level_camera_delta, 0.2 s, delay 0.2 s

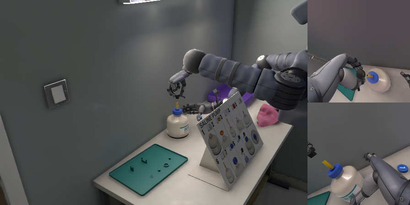R 158 682 1369, -83 39 -40, -44 0 90, 96, tips 15 -36 106, 22 130 107, 4 130 108, -13 131 105, -30 123 86. L 94 530 1324, 0 100 0, 100 0 1, 23, tips 16 -26 124, 25 -63 125, 7 -64 125, -10 -43 56, -22 -42 51. Base. Camera 775, -2 40 92, 100 6 0

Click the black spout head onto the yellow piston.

R500500500t500500500i500500500m500500501r500500499l500502498 L500507501500492500485t504465486i497517493m499517492r500500500l500500500 B500500500
